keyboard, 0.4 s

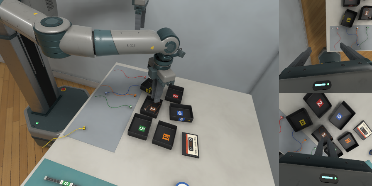R 106 507 513, 0 100 0, 40 0 -92, 16. L 28 369 871, 0 100 0, -19 0 -98, 128. Camera 1397, 5 69 73, 100 -7 0

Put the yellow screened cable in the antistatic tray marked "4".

-
